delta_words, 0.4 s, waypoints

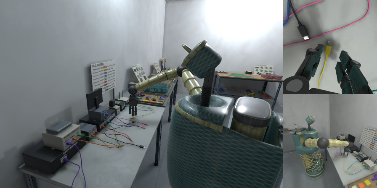R -67 620 1292, 1 100 0, -50 0 87, 42. Base. Camera 1474, 1 31 95, 100 -2 0

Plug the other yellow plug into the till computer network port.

R down 2 near 1 tipaway 0
